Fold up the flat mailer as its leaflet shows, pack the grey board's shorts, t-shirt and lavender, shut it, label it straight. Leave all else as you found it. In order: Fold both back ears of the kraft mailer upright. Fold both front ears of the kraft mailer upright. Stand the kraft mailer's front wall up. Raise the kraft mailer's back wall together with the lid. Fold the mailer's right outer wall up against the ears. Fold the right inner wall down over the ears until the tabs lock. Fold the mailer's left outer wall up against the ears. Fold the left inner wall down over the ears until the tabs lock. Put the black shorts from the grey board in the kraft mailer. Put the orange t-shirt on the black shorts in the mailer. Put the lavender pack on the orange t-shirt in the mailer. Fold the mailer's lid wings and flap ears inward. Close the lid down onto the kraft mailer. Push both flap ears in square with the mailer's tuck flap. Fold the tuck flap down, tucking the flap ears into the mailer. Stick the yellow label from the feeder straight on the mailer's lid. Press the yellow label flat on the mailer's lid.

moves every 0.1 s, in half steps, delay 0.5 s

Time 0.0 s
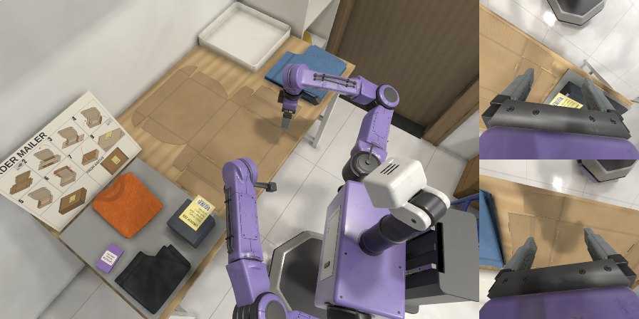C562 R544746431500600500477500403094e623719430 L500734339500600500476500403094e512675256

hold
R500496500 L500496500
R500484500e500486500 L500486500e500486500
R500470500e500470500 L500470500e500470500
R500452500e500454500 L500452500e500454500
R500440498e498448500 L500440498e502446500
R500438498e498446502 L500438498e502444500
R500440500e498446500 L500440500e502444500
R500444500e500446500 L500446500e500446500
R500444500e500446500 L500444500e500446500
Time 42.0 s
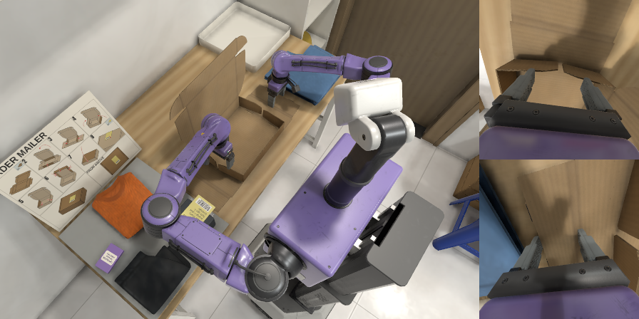C562 R537772471498600496442495418070e612698442 L479757389498600500418499558091e451685312

R475466473
R471466467
R467468461494500504500
R463472455492500506500
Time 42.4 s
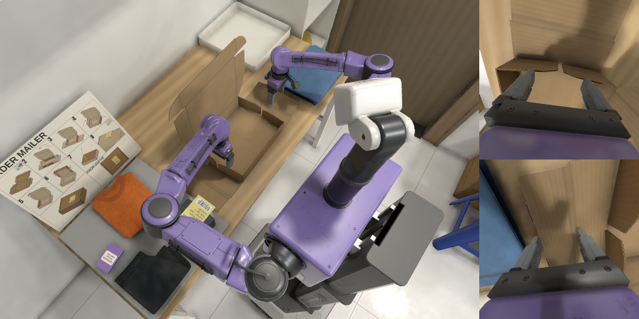C562 R535766470498600496443495418071e613696442 L479757389499600500418499557091e451685312

R461480451488500508500
R459488449484498512500e490510502
R459502449482498512500e490512502
R459514449480498514500
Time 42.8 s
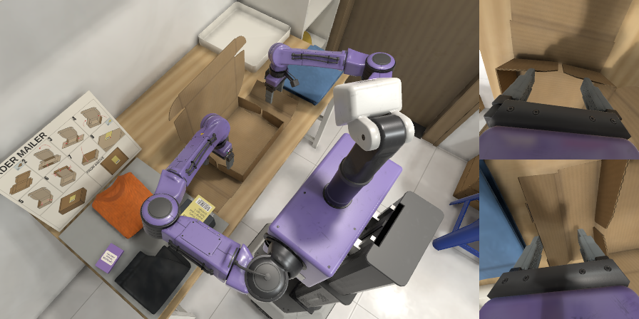C562 R533759467498600496443495418070e612694442 L479757389499600500418499557091e451685312

R461524455476500515500
R465530459470500519500 L498528502
R473532469465500523503
R479528476468500521503
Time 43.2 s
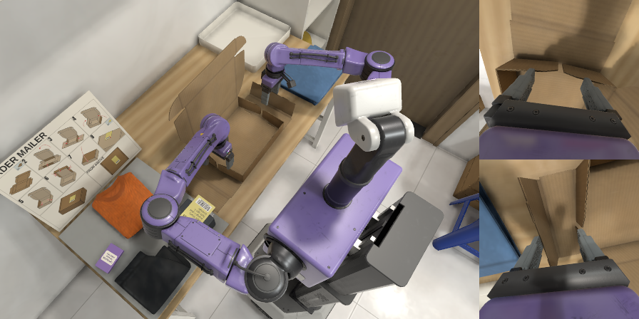C562 R528754459494599491442490419069e611693443 L479757389499600500418499557091e451685312

R488506492488500508500
R498482506510500492500
R513468528528500481500
R527470549530500479500
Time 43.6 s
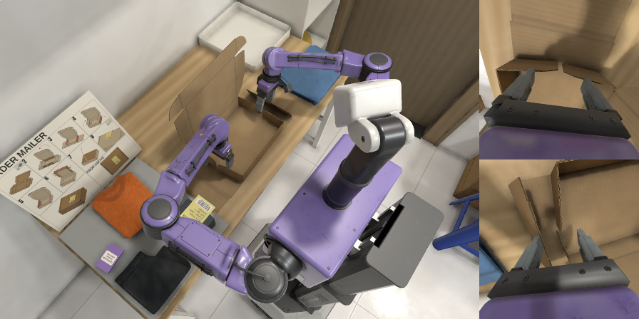C562 R522756450486597479444475421068e610695443 L479757389499600501418499557091e451685312

R539478565518500486500
R546484573500500498500
R548492577486500508500e530502491
R546502575478500514500
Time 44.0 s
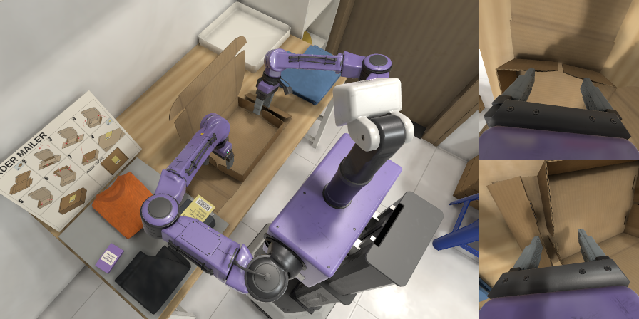C562 R520757448480593470446464424071e611696443 L479757389499600500418499558091e451685312

R543518567474500517500
R533534557472500521500
R515556528472502519500
R496572500476502517500
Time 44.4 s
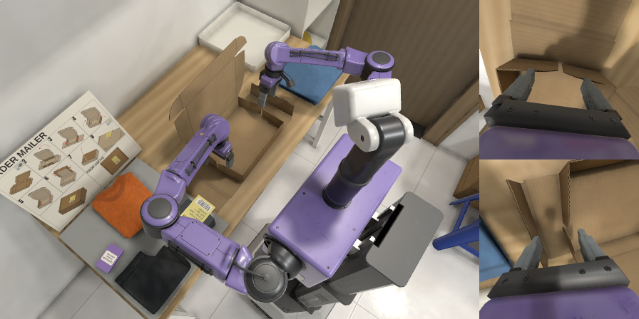C562 R526752457488598482444478420071e612693442 L479757389499600500418499557091e451685313

R479566476484500510500
R471552463
R465538457500500500500
R467534459
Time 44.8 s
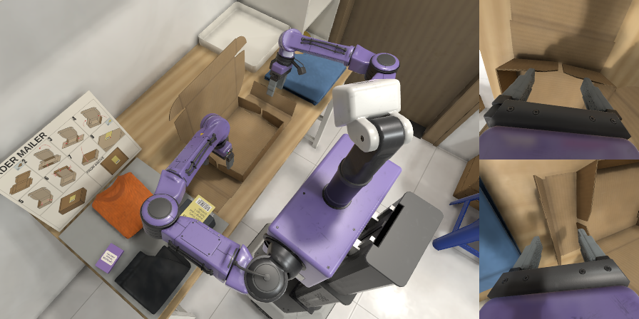C562 R534754468478592468447461424071e616694441 L479757389499600500418499557091e451685312

R477524473
R488514488
hold
hold
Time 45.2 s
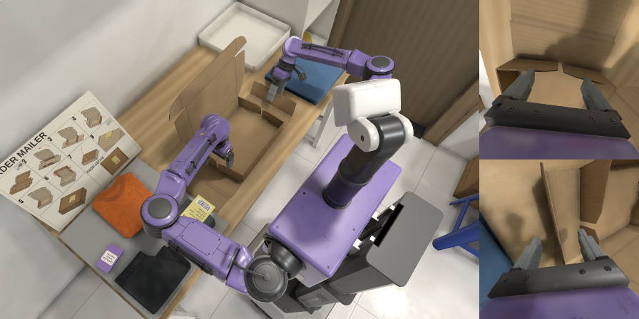C562 R532764466471586458451449430071e614698442 L479757389499600500418499557091e451685312

hold
R490512492506500494500
R484516486514500488500
R478520482520498484500e490504502
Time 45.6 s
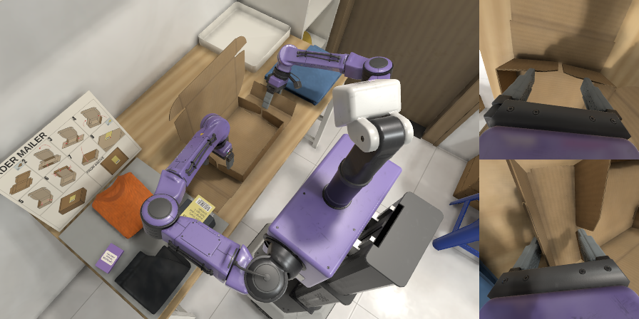C562 R529768461472587459450450429071e613698442 L479757389499600500418499557091e451685313

R476520479522498482500e482510504
R474522479522498484500
R476520481520498484500
R478518486512498492497 L496526500
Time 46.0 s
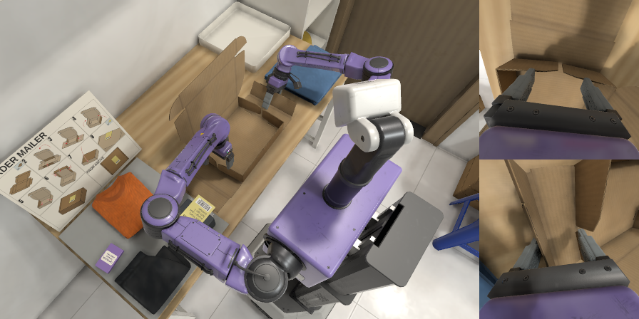C562 R529768461472588461450452428071e613698442 L479757389499600500418499557091e451685313

R478510486502498498505
R480494486492498504508 L496526498
R480478482486498508510
R480462482484498512504
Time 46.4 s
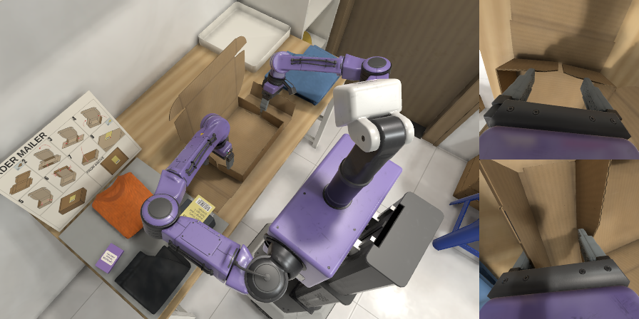C562 R526770458483595475445469422072e611698442 L479757389499600500418499558091e451685313

R482456484484500512497
R477454475484498514500
R475456473484500512504
R471458467484498512500
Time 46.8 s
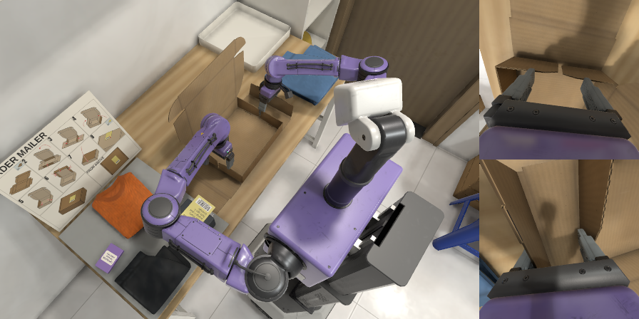C562 R525771457488597481444478420071e609699443 L479757390499600500418499558091e451685313

R475462473482500512503 L496526498
R494476500482500514500
R515490532480500516500
R523522543478500516503
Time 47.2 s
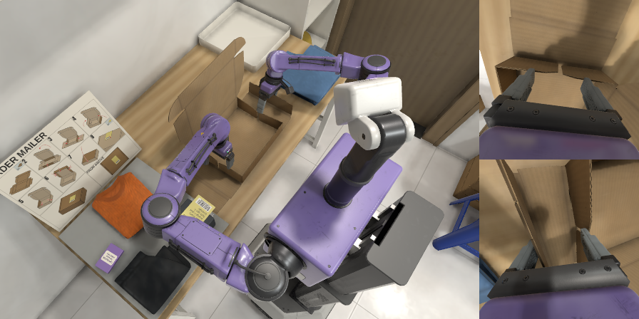C562 R524764455483595474446469422081e611697442 L479757390499600500418499558091e451685312

R515550528478500514500
R498548500484500510500
R482522480
R477480473490500508500e502508498
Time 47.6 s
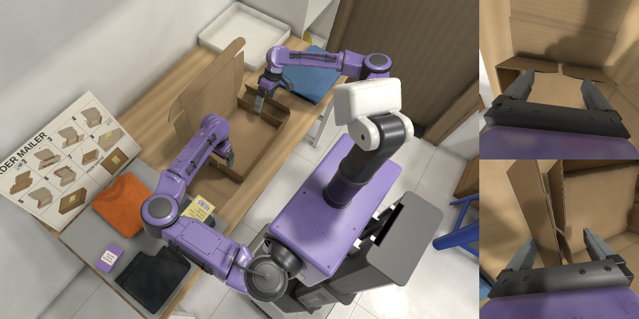C562 R521758452478591466448460425090e611696442 L479757390499600500418499558091e451685312

R477454473482500512500
R477440471472500517500
R475440469466500521500
R477448471463500525500
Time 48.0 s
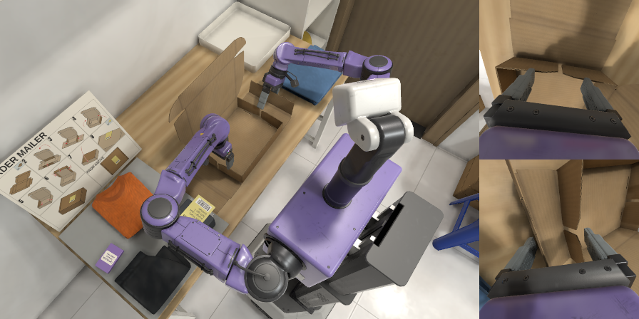C562 R524763456471584455452446431093e612698442 L479757389499600500418499557091e451685312

R477460473461502527500
R477478473459502527500
R477490473461500525500
R482500480472500517500
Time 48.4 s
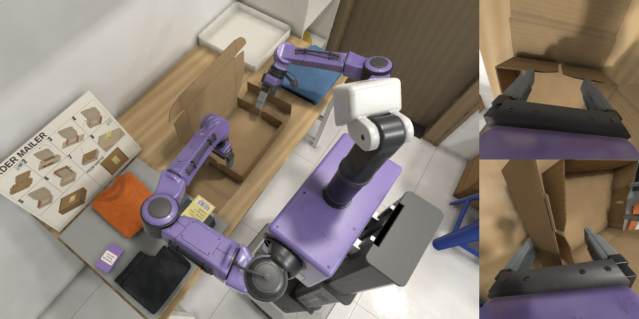C562 R521757452465578448456438436094e613698442 L479757389499600500418499558091e451685312

R488504490
hold
hold
hold
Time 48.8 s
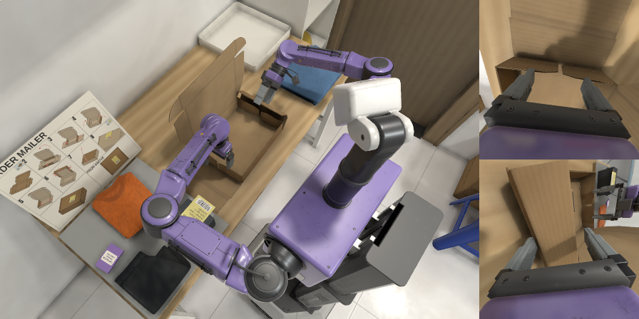C562 R518749447454559434466419451094e613699441 L479757389499600500418499558091e451685313

R492502496
R488504496
R492514500
R498526508502498498470
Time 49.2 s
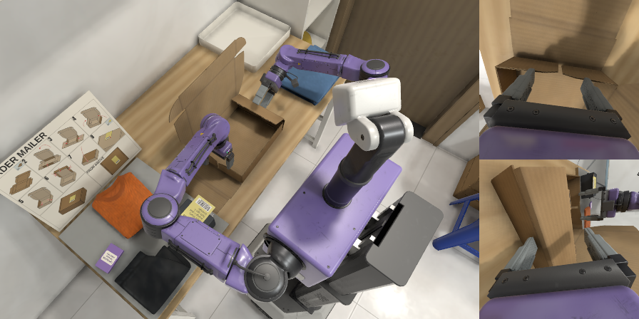C562 R516749445450547427473412461093e612701442 L479757389499600500418499558091e451685312

R500530506512498490500
R496526500526500483491
R492520494537500477500
R492518494541500475500
